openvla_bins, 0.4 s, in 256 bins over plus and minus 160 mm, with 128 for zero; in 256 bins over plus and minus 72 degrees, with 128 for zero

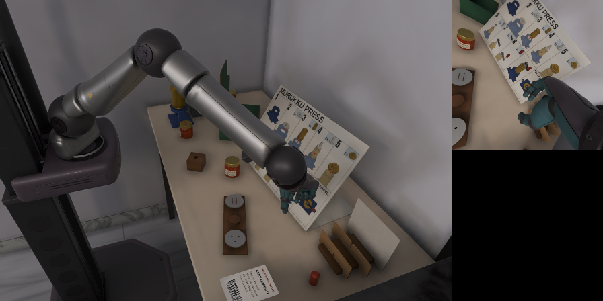R 166 137 805, -1 81 59, 58 -47 66, 35, tips 15 22 124, 24 72 126, 6 72 125, -10 40 66, -22 39 59. Base. Camera 731, 1 -81 -59

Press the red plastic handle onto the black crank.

155 192 97 128 156 148 93 128 128 128 128 128 128 128 128 128 128 128 128 128 128 128 128 128 128
